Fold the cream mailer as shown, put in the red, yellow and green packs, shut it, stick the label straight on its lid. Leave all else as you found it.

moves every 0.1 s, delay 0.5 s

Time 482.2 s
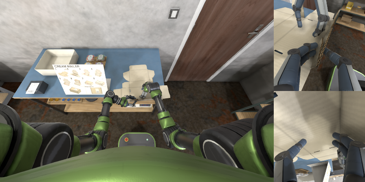C562 R510714362463593499486493401069t500456645i512543647m488542647e549654262 L493713342578553534540500409011t500514645i512487646m488485647e443655257 E500562

L500499498
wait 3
R505500499
R512500500
R524501500500501500500
R533502501
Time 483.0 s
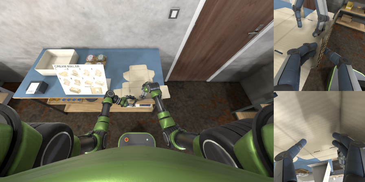C562 R510714362463593499486493401069t500456645i512543647m488542647e549654262 L493713342578553534540500409011t500514646i512486646m488485647e443655257 E500562

R538502501500502500500
R538502500500502500500
R531502497500503499500 L500499498500501501500
R522502493500503499500 L499499497500502500500
R513501489500504499500 L499499496500504500500
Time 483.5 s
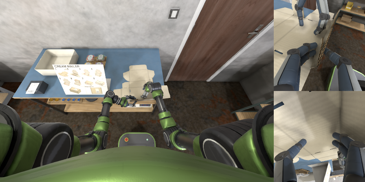C562 R513715363463593499486493401069t500456645i512543647m488542647e550654262 L493713342578553534540500409011t500514646i512486646m488485647e443655257 E500562

R508501487500504500500 L498500496500504500500
R505500486500504500500 L498500496500504500500
R504501487500504500500 L498500496500504500500
R503500491
hold
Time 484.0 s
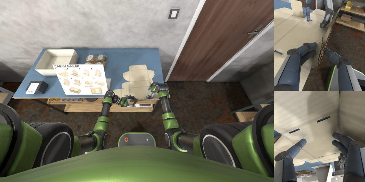C562 R526716362463593500483493402069t500456645i512543647m488542647e552654260 L493713341578553534540500408011t500514646i512486646m488485647e442655257 E500562

Ri500501500
hold
hold
R497497503i500502500
R492494508
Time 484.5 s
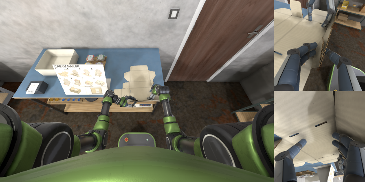C562 R529716358463593502477493403069t500456645i512542647m488542647e552655254 L492713340580553529534500406012t500514646i512486646m488485647e442655259 E500562

R484490515502500500500i500501500
R476488521504499500500
R466488528505498501500
R457490534505497501500
R454497539501496501500
R455504540498496500500
R464509535496497500500
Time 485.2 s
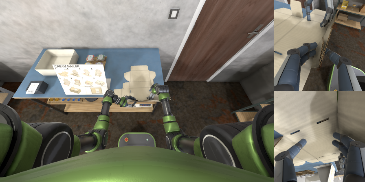C562 R528715359463593502477493403070t500456645i512544647m488542647e552655256 L492713340580553529534500406012t500514646i512486646m488485647e442655259 E500562

R474511527496498500500
R485515515
R493518507
R498519501
R500517500
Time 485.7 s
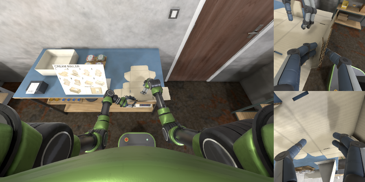C562 R513712372462593504480497402070t500456645i512544647m488542647e548653270 L492713340580553529534500406012t500514646i512486646m488485647e442655259 E500562

R500515498
R500515497i500499500
Rt500495501
hold
R500514495t500493502i500497501
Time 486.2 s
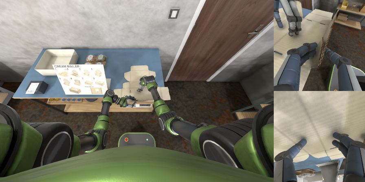C562 R504718381462593500483493402068t500458645i512544647m488542647e544649282 L492713340580553529534500406012t500514646i512486646m488484647e442655259 E500562

Rt500492502i500496501
Rt500491502 Lt500500499m500501500
Rt500491502i500496501 Lt500501500m500501500
Rt500490501i500496501 Lt500502500i500498500m500498500
Rt500490501i500496501 Lt500503500i500497500m500497500
Rt500489501i500496501 Lt500504500i500495500m500496500
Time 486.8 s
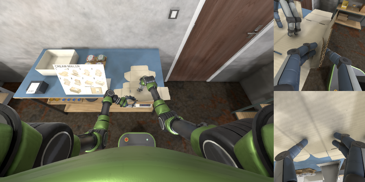C562 R504719383462593502482495402067t500460644i512545646m488542647e544649284 L492713341580553529534500406012t500514646i512486646m488484647e442655260 E500562

Ri500496501 Lt500508500i500492500m500492499
Rt500489501 Lt500514500i500486500m500485499
Rt500488501i500496501 Lm500485499
Rt500488501i500496501 Lm500488499
Rt500487501 Lm500499500
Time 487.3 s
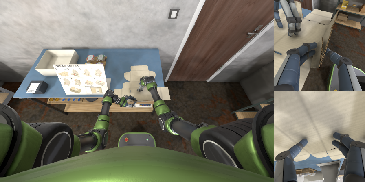C562 R504718383462593503482495402067t500459645i512544646m488542647e544649283 L492713341580553529534501406015t500516646i512485646m488482647e442655261 E500562

Ri500496501 L499498502500500503500m500504500
Rt500487500 L497494503502500509500i500499500m500506500
L495489503504500515500
Rt500486500 L494486504506500521500i500501500m500502500
L493484504508499524500i500501500
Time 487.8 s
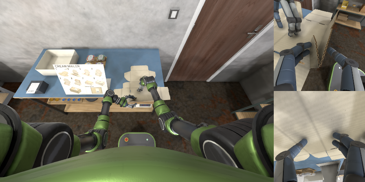C562 R504718383463593503482495402068t500458646i512543646m488542647e544649283 L492713341580553529534501406045t500530646i512471647m488465646e442655261 E500562

Rt500486500i500497501 L495483503508499525500
L498484501509499526500
Rt500485500 L502486499508500526500
L506487498509500526500
Ri500498501 L508489497508500526500
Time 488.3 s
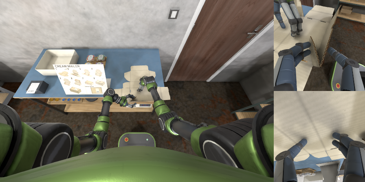C562 R504718383463593502482495402068t500458646i512542647m488542647e544649283 L490710341572562531533508406045t500531646i512469647m488470646e443655257 E500562

Rt500485499 L508490496508500524500
L507491497507500521500
Rt500485499 L505494498505500515500
L503497500503499509500
Rt500488500i500499501
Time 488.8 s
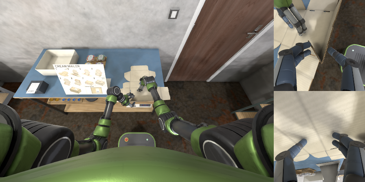C562 R504718383463593502482495402068t500457646i512542647m488542647e544649283 L489704341546579540527531409044t500531646i512470647m488470646e443655251 E500562

Rt500489500
Rt500490500
hold
Rt500491501
hold
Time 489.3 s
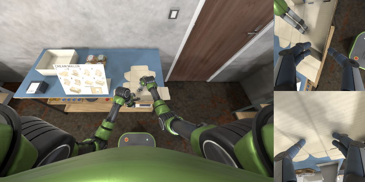C562 R504718383463593502483495402072t500453645i512542647m488542647e544649284 L491701339524584548517545412044t500531646i512470647m488470646e442655250 E500562

Rt500491501 L500501503
Rt500491500i500499500 L500502504
Rt500492500
L500502503
hold
Rt500492500
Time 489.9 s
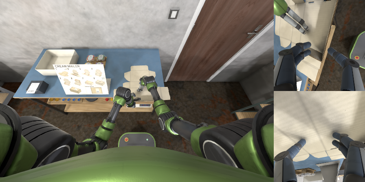C562 R504718383463593502483495402071t500454646i512543647m488542647e544649283 L491701340522584549517546413044t500531646i512470647m488470646e442655250 E500562

Ri500498501
Rt500493500
Rt500493501 L500504501500501500500
L501510500
Rt500494501 L501517498500502501500
Ri500497501 L502523497500502501500
L499522498499500500500
L494516501498495497500
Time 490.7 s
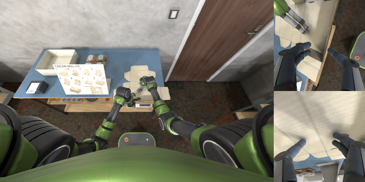C562 R504718383463593502482496402071t500455645i512544646m488542647e544649283 L491701340523585548517546413044t500531646i512470647m488470646e442655250 E500562

L488508504497488494500
L482502507495483491500
Rt500494501i500496502 L480498508495480489500
L482497507494478488500
L485497505494478487500
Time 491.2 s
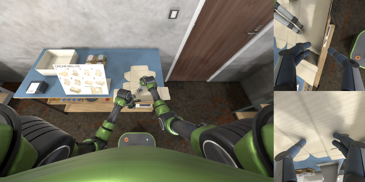C562 R504718383462593503482496402071t500455646i512544646m488542647e544649283 L492708339523585548515546412044t500531646i512470647m488470646e442655249 E500562

Rt500495500 L487497504494478487500
Ri500496501 L488498502494478487500
L489499501494477487500
Ri500495500 L489500499494477487500m500500501
L490500498494477487500
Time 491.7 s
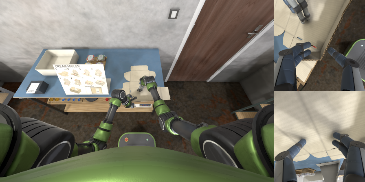C562 R504718383463593502483495402071t500455646i512544647m488542647e544649283 L485708341522585548542536417044t500531646i512470647m488470646e441655247 E500562

L491500496494478487500
Rt500496501 L492501495494478488500
L493501495494480489500t500499500
L495501495495482490500
Ri500494501 L496501497497487492500m500501499
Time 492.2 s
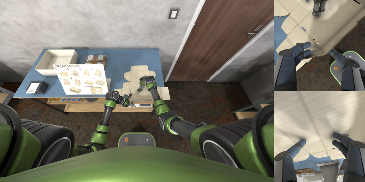C562 R504718383462593502483495402071t500455645i512544647m488542647e544649284 L480707341523585548571519432045t500532646i512470647m488470647e441655242 E500562

L498501498498492495500
Rt500497501
hold
hold
L500501507500499500500
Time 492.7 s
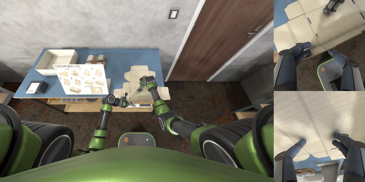C562 R504718383463593502482495402071t500455645i512544646m488542647e544649283 L478707338523585548589502455044t500531646i512470647m488470647e441654236 E500562

Ri500493500 L500501513499497499500m500499500
L500501520499495498500
L499502525498493496500
Rt500498501 L499504527498492496500
Ri500493501 L499506526498493496500
Ri500492501 L500505523501500502500
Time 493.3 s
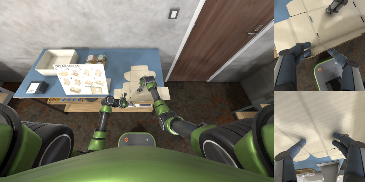C562 R504718383463593502483495402071t500455646i512544647m488542647e544649283 L477707338523585548591499459044t500531646i512470647m488470646e441654233 E500562

L502502519504508508500m500501500
L503499515507514514500
L504497514508517516500
L504497513509519517500
Ri500491500 L504497513509519517500
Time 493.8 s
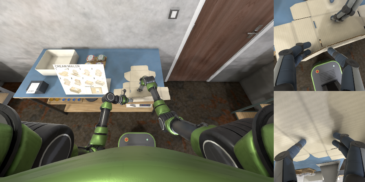C562 R504718383463593503482496402071t500455646i512544646m488542647e544649283 L477708347523585548594494467044t500531646i512470647m488470646e442655241 E500562

Rt500499500 L504497512509519517500
L504498511509519517500
L505499510509519518500
L506500510509519518500
Rt500500501 L506501509508519518500
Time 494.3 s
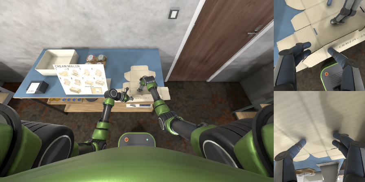C562 R504718383463593502482495402071t500455646i512544647m488542647e544649284 L478708353518584552587512452044t500531646i512470647m488470646e442655247 E500562

Ri500490500 L506501509508519517500
L506502509509519517500
L506504509509519517500
Rt500501502i500490501 L506506510509519518500t500497499
L507508510509519518500t500496499
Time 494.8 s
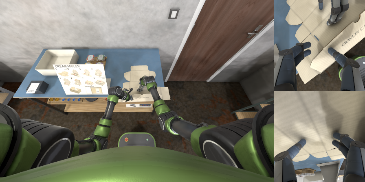C562 R504718383463593502483495402071t500455645i512544646m488542647e544649284 L479707356513580558566537434045t500532646i512470647m488470646e443655252 E500562

L507511511510519518500
L507513512510519517500t500496500
Rt500504500 L506515512509517515500t500497501
Rt500507500i500497500 L506517512508515513500t500500502
Rt500509500i500500501 L504515511506510509500t500504503
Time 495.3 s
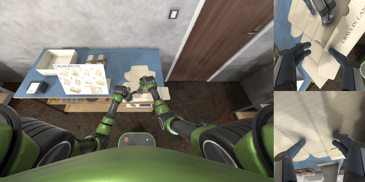C562 R504718383462593502482495402071t500454645i512543646m488542647e544649284 L482706359511576564536557426046t500533645i512470647m488470646e444655255 E500562

Rt500510500i500505501 Lt500508504
Rt500511500i500507502 Lt500512505
Rt500511500i500510502 Lt500515506
Rt500511500i500512502 Lt500518506
Rt500510500i500515502 Lt500520506
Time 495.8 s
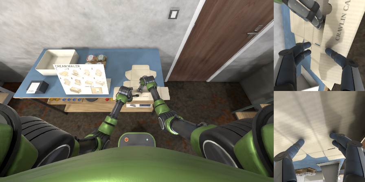C562 R504718384462593503482495402071t500450646i512533646m488542647e544649285 L484709361511571569503569428036t500523642i512470647m488470646e445655257 E500562

Ri500516502 Lt500521506
Rt500508500i500518502 Lt500523506
Ri500520501 Lt500524505
Ri500521501 Lt500526505
Ri500520501 Lt500527504
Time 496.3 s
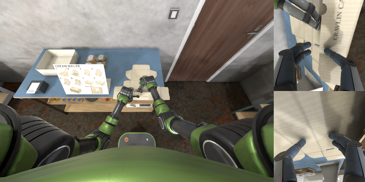C562 R504718384462593503482496402066t500454645i512532646m488542647e544648285 L485710362510571570496571429034t500521642i512470647m488470646e445655257 E500562

Rt500505500i500516500 Lt500528504
Ri500512500 Lt500528503
Rt500504501i500508500 L502517509t500529503
Ri500502500 L502520511t500530503
Rt500504501i500500501 L502523512t500530502
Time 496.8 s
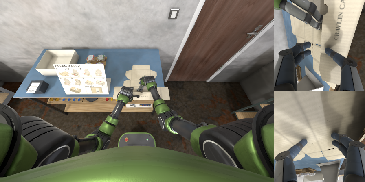C562 R504718384462593502483495402067t500458645i512542646m488542647e544648285 L485709362510571570496571429036t500523644i512470647m488470646e446655257 E500562

Ri500497501 L502524513t500531502
Ri500496500 L501524514t500533502
Ri500495500 Lt500534503
R501504505499500500500i500493500 L501503505499500500500t500534504i500501500m500501500
Ri500491500
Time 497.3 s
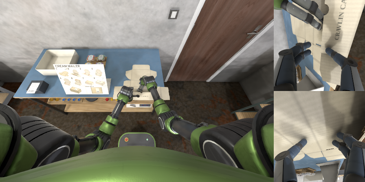C562 R504719384462593503483496402074t500457645i512554647m488542647e544649285 L485709363510571570496571429038t500525645i512470647m488470646e446655258 E500562

Ri500490500
Rt500503500i500490500
R500504498t500499500i500491500
Rt500498500i500492500 Lt500510502i500503500m500503500
R500507499t500497500i500493500 Lt500498499i500504499m500504499
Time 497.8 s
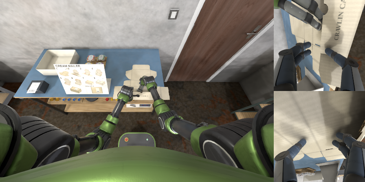C562 R504719385462593503483496402075t500455646i512552647m488542647e544648286 L485709364510571569496570429037t500524643i512470647m488470646e446655261 E500562

R500510500 L500512500t500486497i500511498m500510498
R500513500t500497500 L501507499504503499500t500480494i500516496m500516496
R500516498t500497500i500495501 L502500495507506500500t500486496i500513497m500513497
Ri500496501 L503493487511510501500t500510504i500494502m500494502
R501516496t500496500i500495502 L504489478513512501500t500519506i500489503
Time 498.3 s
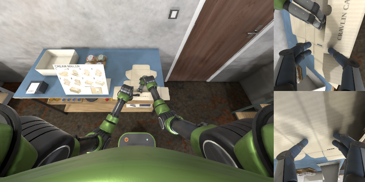C562 R504718384462593503482496402066t500460646i512544646m488542647e544648284 L485707363509572569495569428044t500532646i512471647m488471646e446655258 E500562

Rt500495501 L505489469512510500500t500521506m500489503
L506492463510506499500t500514503
Rt500495501i500496502 L504499459507502499500
Rt500494501i500496502 L500506459504500499500t500500499
L495508465501498496500t500494499
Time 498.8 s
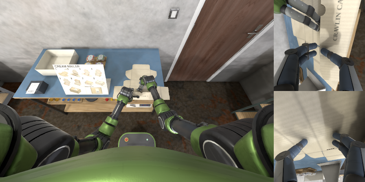C562 R504718384462593503482496402066t500459645i512543645m488542647e543648284 L485709361512570571493572431009t500512640i512486643m488486643e444655254 E500562

R500516496t500493501i500496503 L491506475497496492500t500493499
Rt500492501i500497503 L485501486493493486500
L479497493489491480500t500497499
L476496498486489475500
Rt500492500i500499502 L474497501484487472500
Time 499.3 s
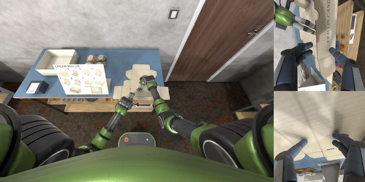C562 R504718385462593503482496402067t500459645i512542646m488542647e544648285 L487705348519559578486581443044t500535647i512475646m488474647e436654239 E500562

L476501504484487471500
Rt500491500i500500502 L478506506484488470500
L483511509484490469500
L486515512484492468500
Ri500501502 L490517515484494468500
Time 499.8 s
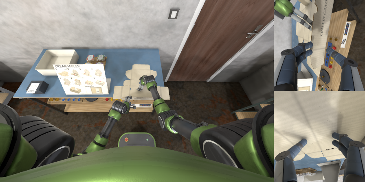C562 R504718385462593502483495402067t500458646i512541647m488542647e544648285 L481706339524562575508576435036t500527645i512475646m488474647e434653230 E500562

L492519517484495468500
Ri500502502 L494520517485497469500
Rt500492501 L496519517486499471500i500499500
Ri500502502 L501515515489502477500
L508511513492506483500
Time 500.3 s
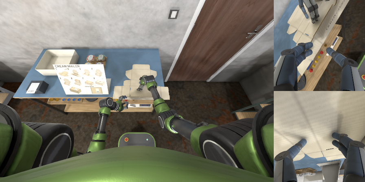C562 R504718385462593502483495402068t500456645i512541647m488542647e544648286 L474707340537565566543552426036t500527645i512475646m488474647e442653232 E500562

Rt500491500i500502502 L520507511495512491500i500499501
Ri500503502 L531504509497516496500i500499501
L539501506499515499500
L542500502499511500500
L537499499
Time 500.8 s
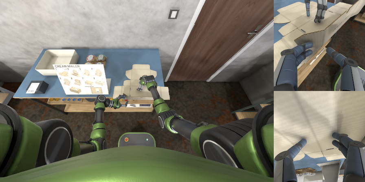C562 R504718385462593502483495402068t500456646i512542647m488542647e544648285 L471715345561556556561512421036t500527645i512475646m488474647e443655250 E500562

Ri500503502 L529499498
L517499498500502500500
L508500499i500501499
Ri500504502 Lm500502499
L501501501
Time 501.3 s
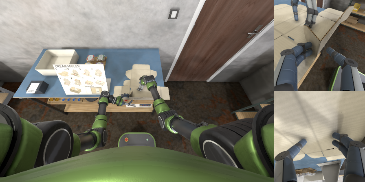C562 R504718385462593502483495402069t500456646i512542647m488542647e544648285 L483716348576551541547501412037t500527645i512473647m488474647e441654262 E500562

Lm500503499
hold
Lm500503500
hold
Ri500505502 L500500500
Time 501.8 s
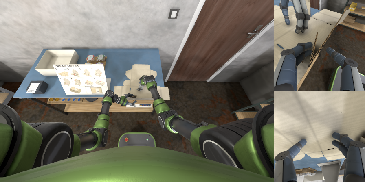C562 R504718385462593502483495402069t500456646i512542647m488542647e544648285 L491716347577552538544501410037t500527645i512474647m488472647e442654263 E500562

hold
hold
hold
hold
Lt500494500i500506500m500501500
